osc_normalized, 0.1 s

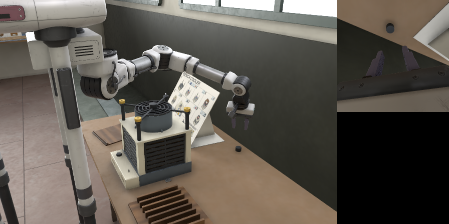R 838 -32 132, 23 21 -95, -67 74 1, 42. Base. Camera 37 -982 725, 39 83 -40, 90 -43 -2

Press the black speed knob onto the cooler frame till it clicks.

[0.004, 0.006, -0.118, 0.003, 0.004, 0.005, 0.17, 0.000, 0.000, 0.000]
